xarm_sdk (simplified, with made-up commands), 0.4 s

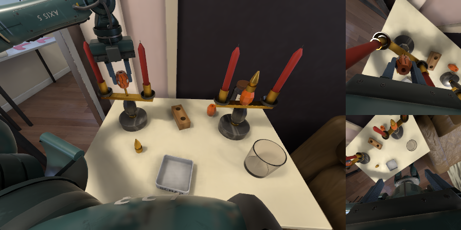R 351 -34 492, 0 0 -100, 0 -100 0, 110. L 408 369 209, 0 -1 -100, 68 -73 1, 37. Base. Head 26 45. Camera 103 36 456, 64 31 -70, 43 -90 0
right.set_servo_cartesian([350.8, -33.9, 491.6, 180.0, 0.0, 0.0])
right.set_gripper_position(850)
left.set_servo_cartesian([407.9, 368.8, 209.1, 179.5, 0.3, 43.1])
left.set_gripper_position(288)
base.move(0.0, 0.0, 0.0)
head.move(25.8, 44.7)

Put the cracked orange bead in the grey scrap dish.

right.set_servo_cartesian([350.7, -34.0, 491.6, 180.0, 0.0, 0.0])
left.set_servo_cartesian([388.9, 350.4, 266.0, 179.6, 0.4, 43.6])
left.set_gripper_position(246)
base.move(-0.2, 0.0, 0.0)
